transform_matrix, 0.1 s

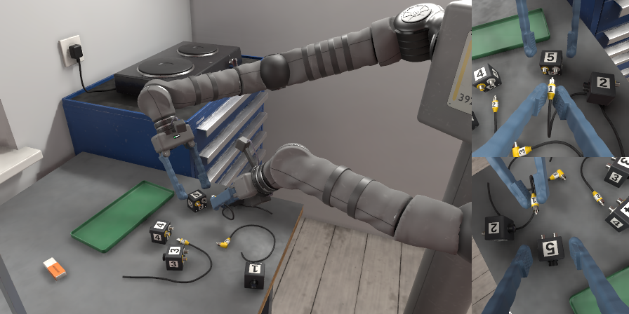R 584 -402 55, -11 56 -82, 98 19 0, 57. L 554 -312 59, 32 -66 -68, -95 -19 -26, 9. Camera 885 348 628, -43 -75 -51, -87 50 -1
right matrix: -0.161 0.981 -0.106 0.584 0.807 0.193 0.559 -0.402 0.569 0.004 -0.822 0.055; gripper: 0.057
left matrix: -0.044 -0.946 0.322 0.554 -0.726 -0.191 -0.661 -0.312 0.686 -0.263 -0.678 0.059; gripper: 0.009

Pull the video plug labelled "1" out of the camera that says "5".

right matrix: -0.092 0.992 -0.084 0.584 0.796 0.124 0.592 -0.386 0.598 -0.012 -0.802 0.088
left matrix: -0.044 -0.947 0.319 0.537 -0.727 -0.189 -0.660 -0.281 0.685 -0.261 -0.680 0.107; gripper: 0.000
